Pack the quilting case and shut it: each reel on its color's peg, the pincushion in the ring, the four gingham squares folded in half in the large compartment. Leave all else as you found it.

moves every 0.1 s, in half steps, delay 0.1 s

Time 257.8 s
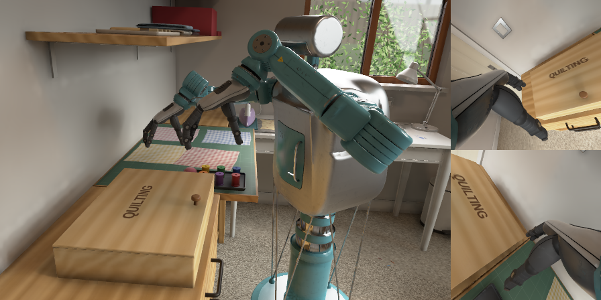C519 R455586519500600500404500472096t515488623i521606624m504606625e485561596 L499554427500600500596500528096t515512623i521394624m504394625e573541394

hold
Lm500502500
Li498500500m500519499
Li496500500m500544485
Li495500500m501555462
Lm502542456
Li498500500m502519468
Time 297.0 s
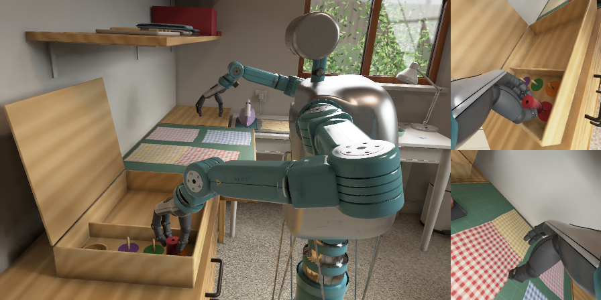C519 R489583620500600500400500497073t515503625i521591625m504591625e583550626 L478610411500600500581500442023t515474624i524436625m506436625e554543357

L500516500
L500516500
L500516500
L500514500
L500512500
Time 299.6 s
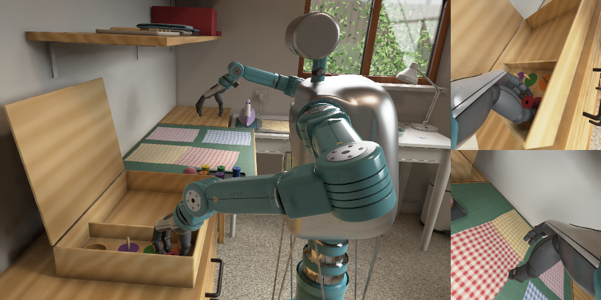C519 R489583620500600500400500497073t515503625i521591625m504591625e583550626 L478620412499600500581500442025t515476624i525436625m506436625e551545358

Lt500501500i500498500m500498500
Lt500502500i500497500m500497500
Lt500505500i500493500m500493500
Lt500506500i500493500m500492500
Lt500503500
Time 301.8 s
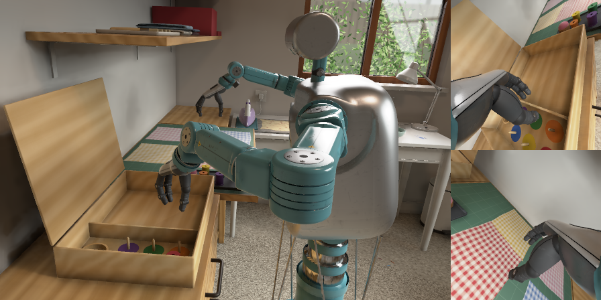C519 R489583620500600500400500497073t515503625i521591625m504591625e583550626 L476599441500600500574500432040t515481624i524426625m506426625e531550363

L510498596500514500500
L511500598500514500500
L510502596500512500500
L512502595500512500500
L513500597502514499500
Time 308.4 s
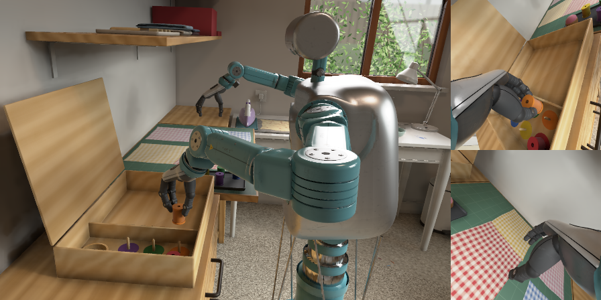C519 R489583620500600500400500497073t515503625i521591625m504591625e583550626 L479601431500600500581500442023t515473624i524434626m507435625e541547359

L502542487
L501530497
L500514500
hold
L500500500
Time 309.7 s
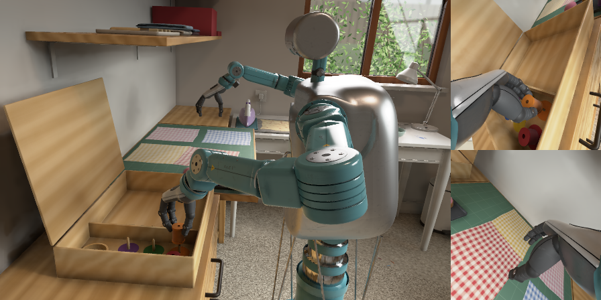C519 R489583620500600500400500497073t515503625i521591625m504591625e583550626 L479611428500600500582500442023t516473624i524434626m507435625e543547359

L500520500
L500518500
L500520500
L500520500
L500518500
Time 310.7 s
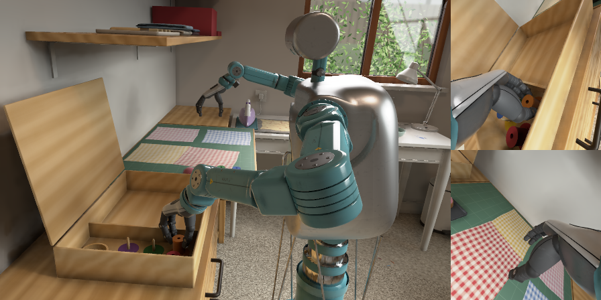C519 R489583620500600500400500497073t515503625i521591625m504591625e583550626 L479620428500600500582500442023t516473625i524435626m507435625e541549359

hold
Lt501493498i499503499m500502499
Lt500501500i500501500m500501500
Li500499500m500499500
Lt500501500i500498500m500498500
L500502500t500501500i500497500m500497500
Lt500502500i500497500m500497500
Lt500506500i500493500m500493500
Lt500505500
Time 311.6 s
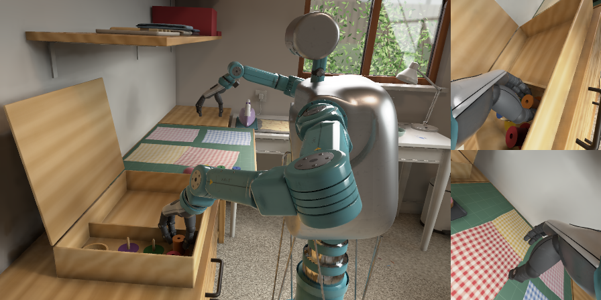C519 R489583620500600500400500497073t515503625i521591625m504591625e583550626 L479620428500600500582500442030t515477625i524431626m507432625e541549359

Lt500503500i500496500
hold
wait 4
L500486500
L500468500
L499446503
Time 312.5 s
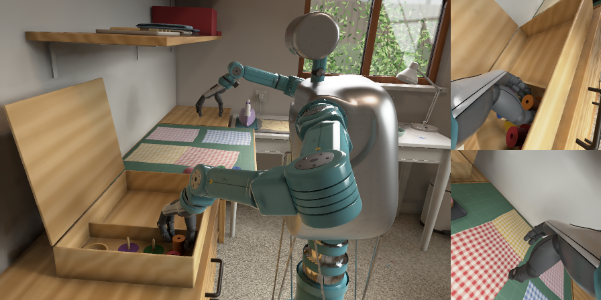C519 R489583620500600500400500497073t515503625i521591625m504591625e583550626 L479619428500600500582500442040t515481625i524426626m507426625e541549359

L496434509500502500500
L487434533500504500500
L482442560500508500500
L482458580500510500500
L490474589500512500500e414514535
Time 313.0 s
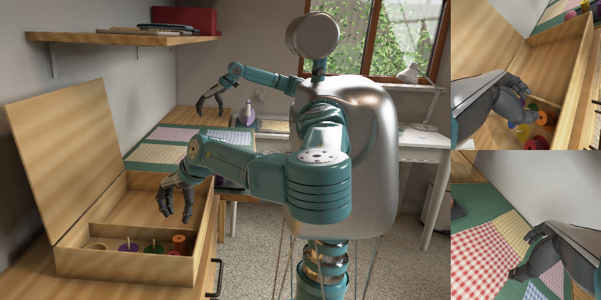C519 R489583620500600500400500497073t515503625i521591625m504591625e583550626 L477603435499600500580500440040t515481625i524426626m507426625e537549361

L500488595500514500500
L508496600500516500500
L513502601502516499500
L513502601502516499500
L512500600500516500500
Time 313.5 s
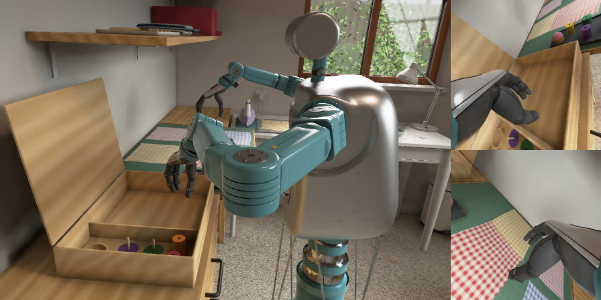C519 R489583620500600500400500497073t515503625i521591625m504591625e583550626 L477600461500600500571500430040t515481625i524426626m507426625e514553373

L513500601500516500500
L513500601500516500500e434506581
L513500601501516502500
L512500600501516502500
L514502599502518499500
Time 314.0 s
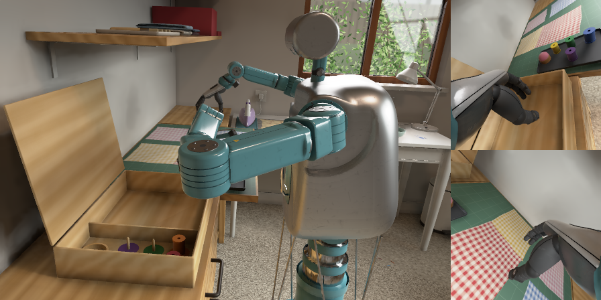C519 R489583620500600500400500497073t515503625i521591625m504591625e583550626 L481600488500600499560500420040t515481625i524426626m507426625e495557396

L513500601502518499500
L513500601501516502500
L512500600501516502500e479500594
L512502600501516502500e485496592
L512508600501514502500e492500593
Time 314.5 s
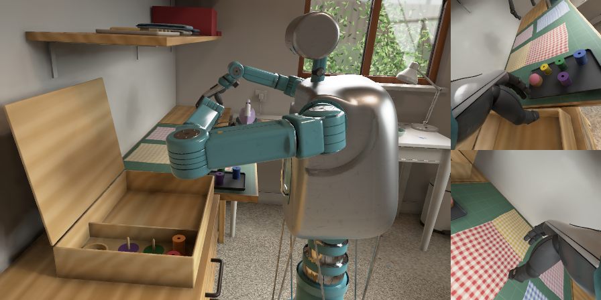C519 R489583620500600500400500497073t515503625i521591625m504591625e583550626 L485600515500600499546499411040t515481625i524426626m507426625e486559422

L511514598502510499500
L507524595502506499500
L504534593501504502500
L502542587501504502500
L504546574503504501500
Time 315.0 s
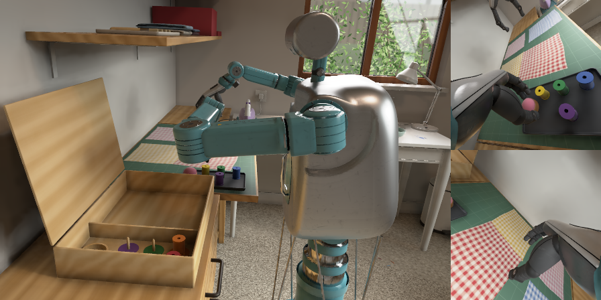C519 R489583620500600500400500497073t515503625i521591625m504591625e583550626 L488605542500600499538499408040t515481625i524426626m507426625e487561447

L501554546
L499558519e512526516
L499548503
L500532500
L499516498
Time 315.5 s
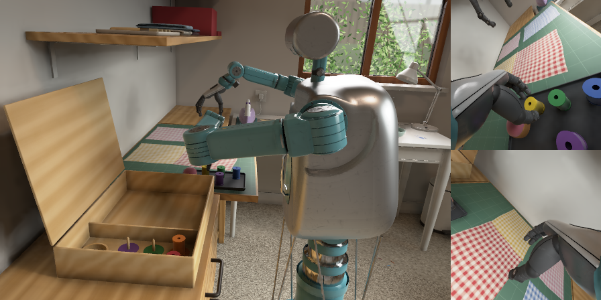C519 R489583620500600500400500497073t515503625i521591625m504591625e583550626 L489619553500600500537500407040t515481625i524426626m507426625e491567457

hold
hold
L500500500
Lt500495500i500504500m500502501
L498500501t500493500i500506500m500504501
Li500506500m500505500
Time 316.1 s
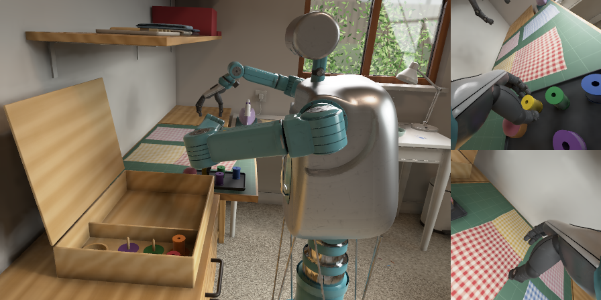C519 R489583620500600500400500497073t515503625i521591625m504591625e583550626 L488621553500600500537500407038t515480625i524426626m507427625e492568457

Lt500494500i500506500m500506500
Lt500495500i500506500m500506500
Lt499500500i500501500m500505500
Lt500497499i499503499m500501499
Lt501491497i499505498m499503498
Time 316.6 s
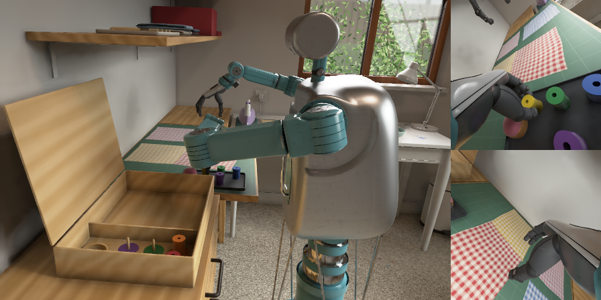C519 R489583620500600500400500497073t515503625i521591625m504591625e583550626 L488621553500600500537500407026t515474625i524433626m507434626e492568457

Lt501486496i499507498m499504498
Lt501489498i499505499
Li499506499
Lt501490498
hold
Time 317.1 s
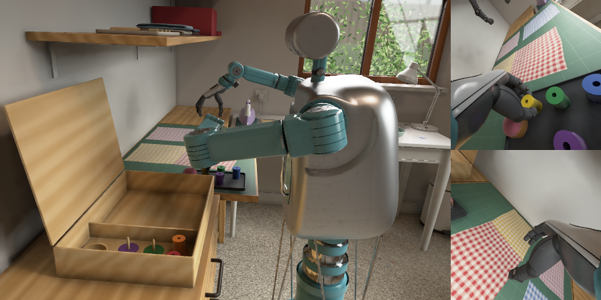C519 R489583620500600500400500497073t515503625i521591625m504591625e583550626 L488621553500600500537500407024t515473624i524434626m506434625e492568457

Lt501489497
hold
Li499507498
Lm500505498
hold
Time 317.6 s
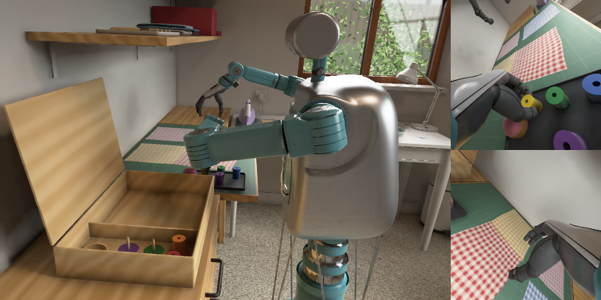C519 R489583620500600500400500497073t515503625i521591625m504591625e583550626 L488621553500600500537500407024t515472624i524434626m506434625e492568457

Lt501488497
hold
hold
L500486500t501487497i499507498
L500468500
L500448500
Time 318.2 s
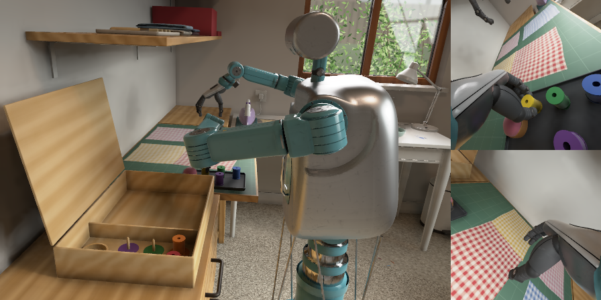C519 R489583620500600500400500497073t515503625i521591625m504591625e583550626 L488620553500600500537500407024t515473624i524434626m506434625e492568457

L499434494i499508498
L498432473
L496438449500496500500e480464454
L493450430499494498500e479468436
L493458416499494498500
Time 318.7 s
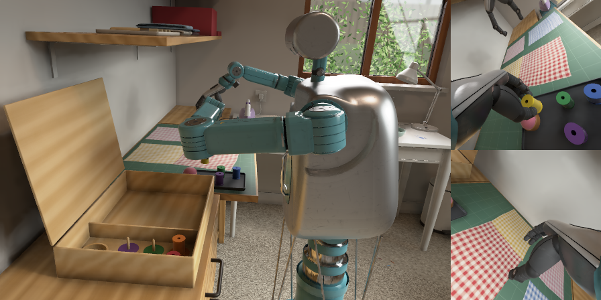C519 R489583620500600500400500497073t515503625i521591625m504591625e583550626 L488604547500600501538501407023t515472624i524434626m506434625e488560452

L491466410500494500500
L490472408500494500500
L486484406497492499500
L483494403497488499500
L483500403499486498500e512496407
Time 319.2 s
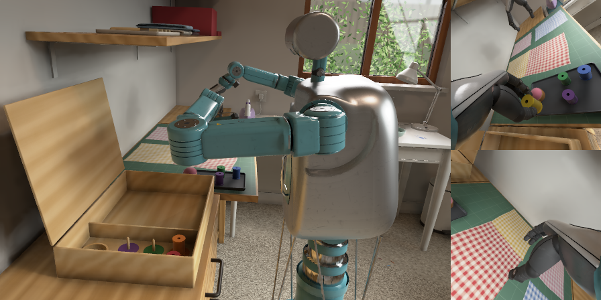C519 R489583620500600500400500497073t515503625i521591625m504591625e583550626 L485595523499600501544501410023t515472624i524434626m506434625e485556429

L483502403499488498500e520494407
L481502404499488498500e525496409
L481504404499486498500e532498409
L481502404497486499500t500487497
L481500404498488501500
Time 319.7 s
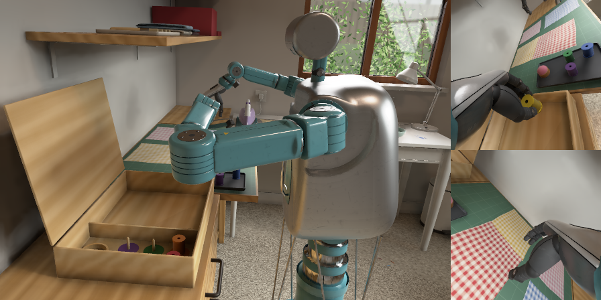C519 R489583620500600500400500497073t515503625i521591625m504591625e583550626 L479595497500600501555501416023t515472624i524434626m506434625e491556404

L481502404500488500500
L480502403499486498500
L481502404499486498500
L481502404500488500500
L481502404500488500500
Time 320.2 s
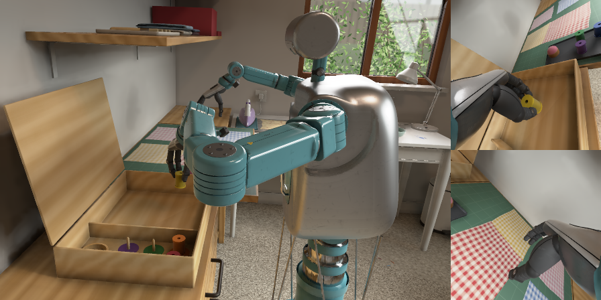C519 R489583620500600500400500497073t515503625i521591625m504591625e583550626 L474596471500600500565500424023t514472624i524434626m506434625e505554381

L481502404497486499500
L481502404497486499500
L481502404500488500500
L483502403500486500500
L480502403500486500500
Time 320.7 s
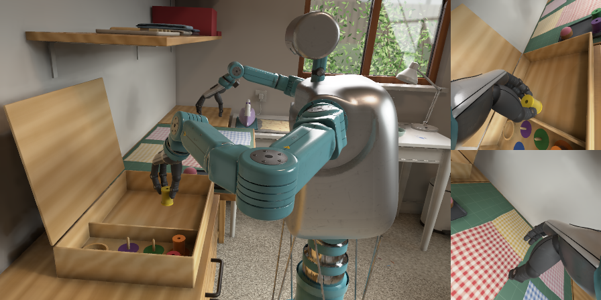C519 R489583620500600500400500497073t515503625i521591625m504591625e583550626 L469596446500600500573500432023t514472624i524434626m506434625e523551367

L481502404500488500500
L481504404498488501500
L482516411497488499500
L485532423499492498500
L490544448500496500500
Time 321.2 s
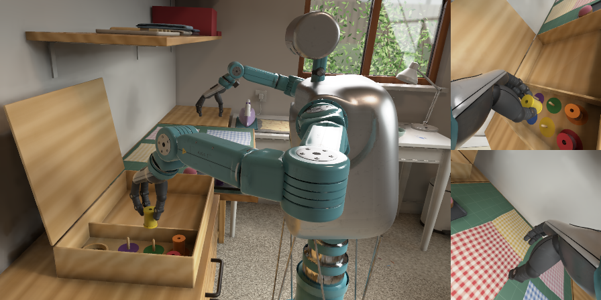C519 R489583620500600500400500497073t515503625i521591625m504591625e583550626 L463598420500600500581500441023t514472624i524434626m506434625e538547360

L494550471
L497542488t502486496
L501530497
L501516502
hold
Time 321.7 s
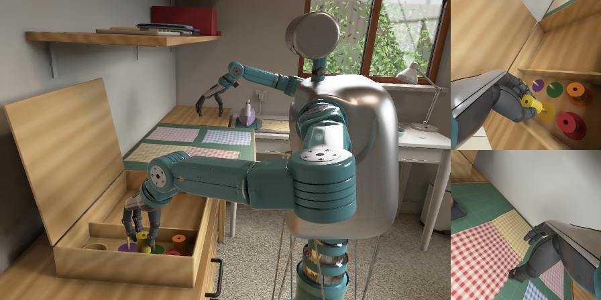C519 R489583620500600500400500497073t515503625i521591625m504591625e583550626 L462609412500600500582500442023t515472624i524434626m506434625e540547360

L500500500
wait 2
L500502500
L502506499
L503510498
L503514498
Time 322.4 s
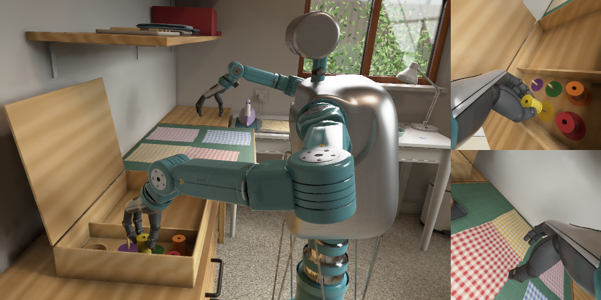C519 R489583620500600500400500497073t515503625i521591625m504591625e583550626 L462610412500600500582500442023t515472624i524434626m506434625e540548360

L502518499
L500520500
L500520500
L500518500
L500518500
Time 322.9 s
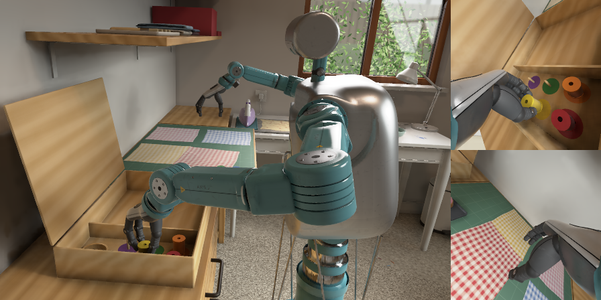C519 R489583620500600500400500497073t515503625i521591625m504591625e583550626 L462615412500600500582500442023t515472624i524434626m506434625e540548360

L500520500
L500518500
L500514500
L500510500
L500506500
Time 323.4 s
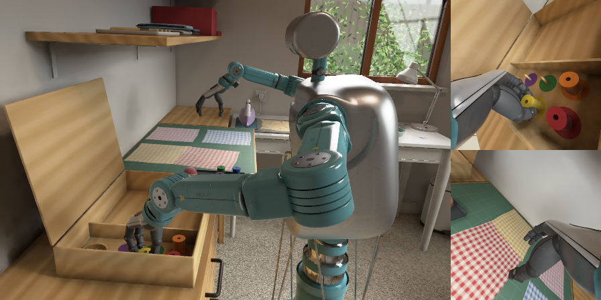C519 R489583620500600500400500497073t515503625i521591625m504591625e583550626 L462619412500600500582500442023t515472624i524434626m506434625e539549360

hold
hold
Lt501493499i499504499m500502500
Lt500501500i500501500m500501500
Li500499500m500499500
Lt500501500i500498500m500498500
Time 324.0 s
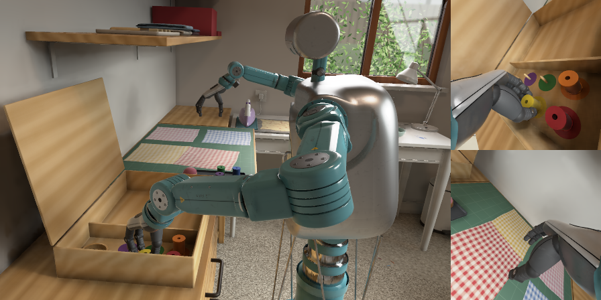C519 R489583620500600500400500497073t515503625i521591625m504591625e583550626 L462620412500600500582500442025t515473625i524434626m506433625e539549360

Lt500501500i500497500m500497500
Lt500502500i500497500m500497500
Lt500507500i500494500m500494500
Lt500506500
hold
Lt501501500
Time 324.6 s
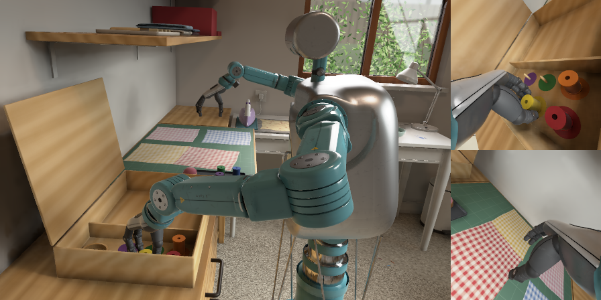C519 R489583620500600500400500497073t515503625i521591625m504591625e583550626 L462620412500600500582500442039t514480625i524426626m506426625e539549360

hold
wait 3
L500486500
L500468500
L499446503
L502434511500502500500
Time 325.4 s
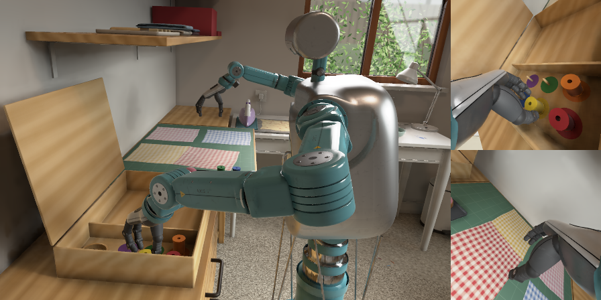C519 R489583620500600500400500497073t515503625i521591625m504591625e583550626 L462615412500600500582500442040t515480625i524426626m506426625e539549360

L508434533500504500500
L514442559500508500500
L519458579500510500500
L522474589500512500500
L527488593502514499500e454512516
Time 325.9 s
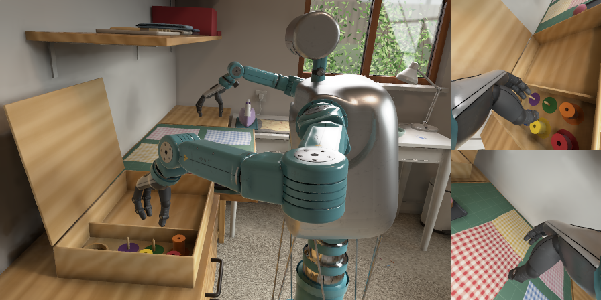C519 R489583620500600500400500497073t515503625i521591625m504591625e583550626 L466601426500600500578500437040t515480625i524426626m506426625e537548360

L530498594502514499500e449510520
L531500596500514500500e444512524
L531500596500514500500e436512533
L531500596500514500500e433516540
L531500596500514500500e430518546
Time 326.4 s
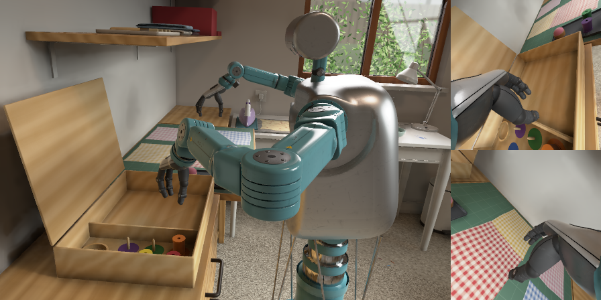C519 R489583620500600500400500497073t515503625i521591625m504591625e583550626 L474600452500600500569500428040t515480625i524426626m506426625e523551367

L532500595502514499500
L531500596502514499500
L531500596500514500500
L531500596500514500500
L531500596500512500500
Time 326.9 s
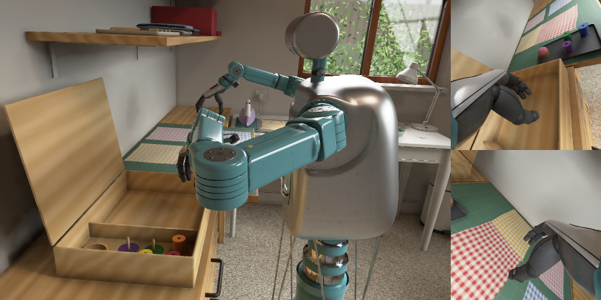C519 R489583620500600500400500497073t515503625i521591625m504591625e583550626 L483600477500600499559499419040t515480625i524426626m506426625e504556383

L531500596500512500500e443508589
L531502596503512501500e453506593
L531502596503512501500
L532502595500512500500
L531500596500512500500
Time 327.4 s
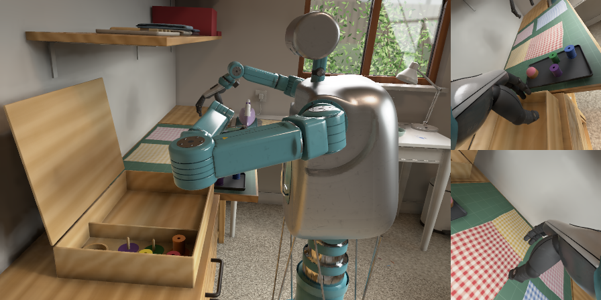C519 R489583620500600500400500497073t515503625i521591625m504591625e583550626 L491600503500600500550500413040t515480625i524426626m506426625e490559407

L531500596502512499500
L530502594503512501500e490500597
L527508593501510502500
L522516593501508502500
L518526594502506499500
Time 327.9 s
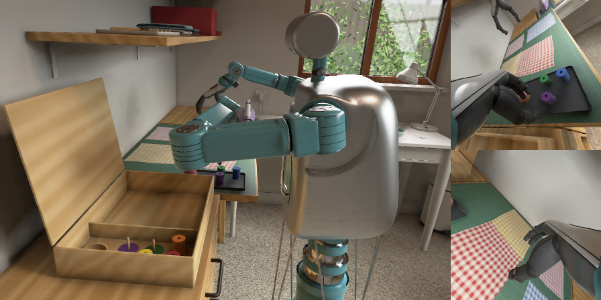C519 R489583620500600500400500497073t515503625i521591625m504591625e583550626 L500601529500600499540500409040t515480625i524426626m506426625e486560435

L514532591502504499500
L510540584501504502500
L508548572e521518564
L506554545503502501500
L502556520
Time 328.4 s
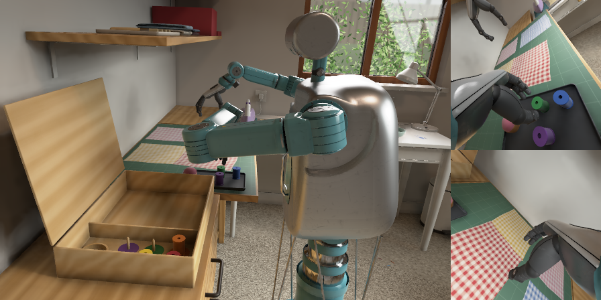C519 R489583620500600500400500497073t515503625i521591625m504591625e583550626 L503612551500600499537499407040t515480625i524426626m506426625e491565457

L499546503
L499532498
L499516498500500500500
hold
hold
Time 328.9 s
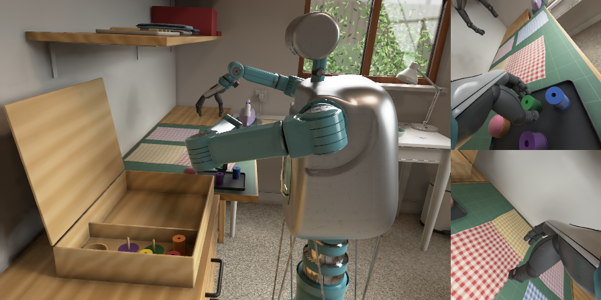C519 R489583620500600500400500497073t515503625i521591625m504591625e583550626 L503621552500600500537500407040t515480625i524426626m506426625e493571458

L500500500
Lt500496500i500504500m500503500
Lt500494500i500506500m500505500
Li500506500m500505500
Lt500495500i500507500m500505500
Lt500495500i500507500m500505500
Li500504500m500505500
Lt500501500i499501500m500505500
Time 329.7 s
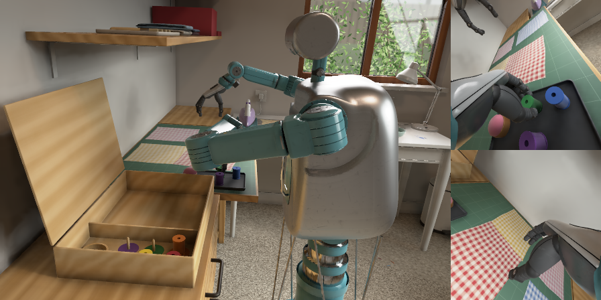C519 R489583620500600500400500497073t515503625i521591625m504591625e583550626 L503621552500600500537500407026t515474625i524434626m506433625e493571458

Lt500495499i499505499m500501499
Lt501490497i499507498m500503498
Lt501487497i499507498
hold
hold
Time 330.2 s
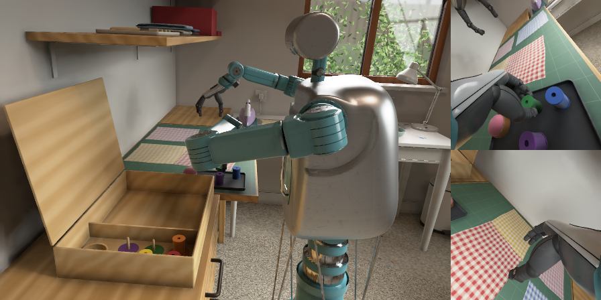C519 R489583620500600500400500497073t515503625i521591625m504591625e583550626 L503621552500600500537500407024t515474624i524435626m506434625e493571458

L500484500i499507498m500504499
L500466500
L499446498
L499430494t501488497
L492430470500498500500e481458476
